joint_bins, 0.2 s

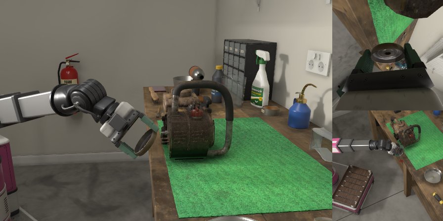R joints -6 104 106 159 19 -53 47, 852 140 103, 73 33 -59, 36 55 75, 75. Camera 1349 -370 387, -61 74 -28, 77 64 0

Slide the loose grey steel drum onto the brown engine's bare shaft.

127 127 117 117 136 144 149 176
